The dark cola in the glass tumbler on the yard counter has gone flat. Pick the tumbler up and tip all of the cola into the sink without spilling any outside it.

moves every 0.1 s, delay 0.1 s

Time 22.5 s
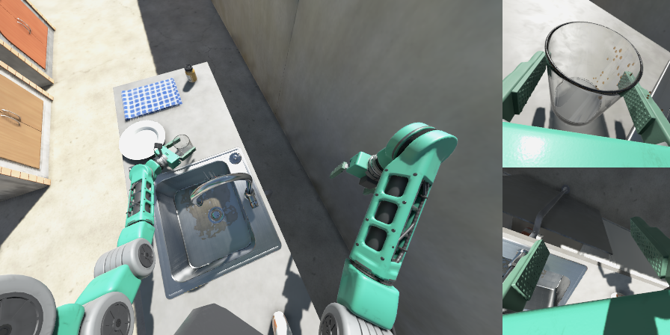C568 R585636291500600500588500452104e549594206 L420688356551533580584500446098e424624230

L481481470
L482477471
L482473473
L485472477
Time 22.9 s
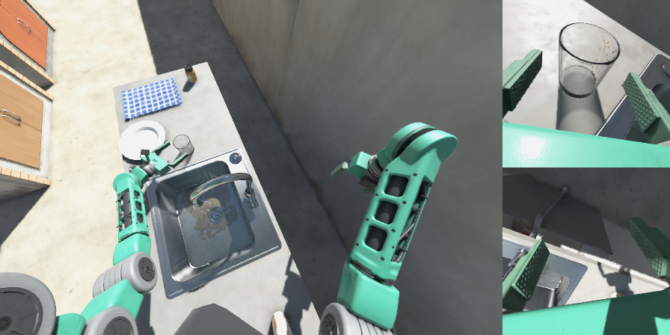C568 R585636291500600500588500452104e549594206 L412680345551533580584500446104e428622222

L488472482
L492476488
L495482493
L498490497
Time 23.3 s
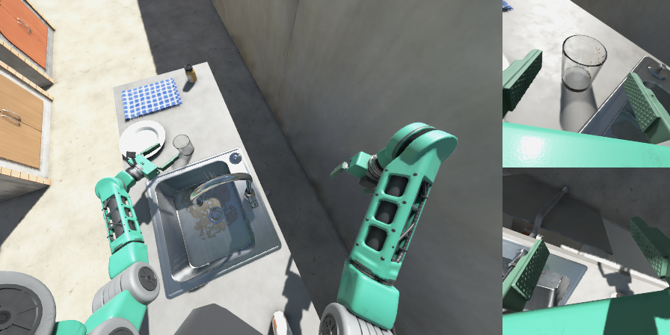C568 R585636291500600500588500452104e549594206 L408670339551533580584500446104e432620218

hold
hold
hold
L500500500
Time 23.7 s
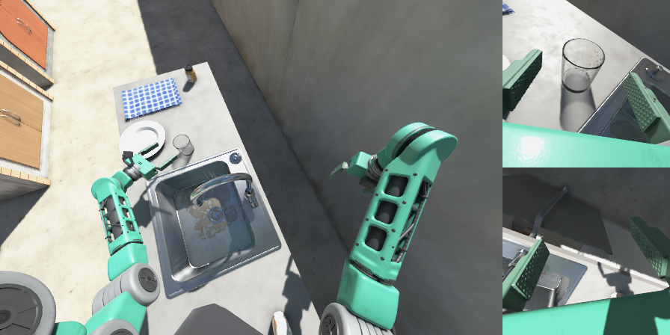C568 R585636291500600500588500452104e549594206 L408669339551533579584500446104e432620218

hold
hold
hold
hold
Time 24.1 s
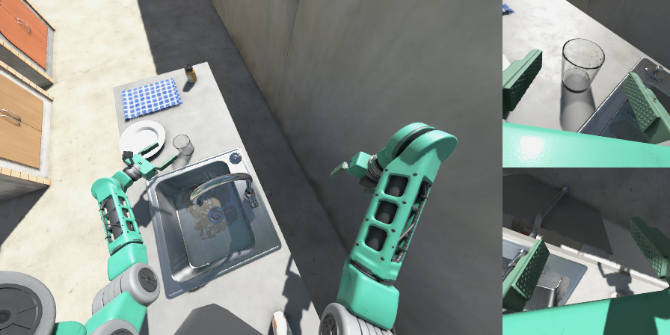C568 R585636291500600500588500452104e549594206 L408669339551533579584500446104e432620218

hold
hold
hold
hold
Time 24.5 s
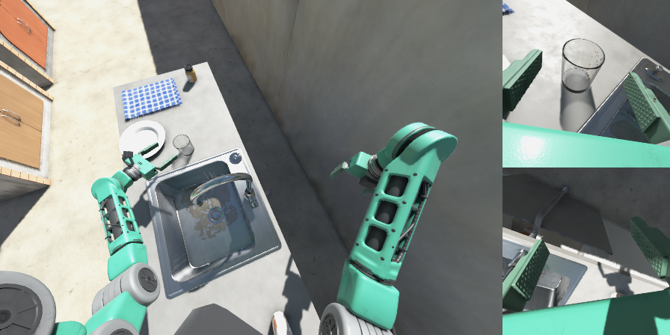C568 R585636291500600500588500452104e549594206 L408669339551533579584500446104e432620218

hold
hold
hold
hold
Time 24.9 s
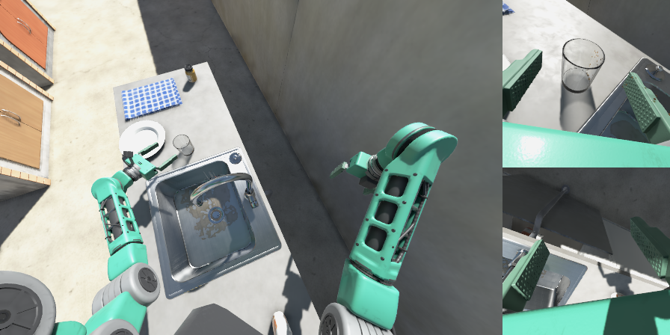C568 R585636291500600500588500452104e549594206 L408669339551533579584500446104e432620218

done
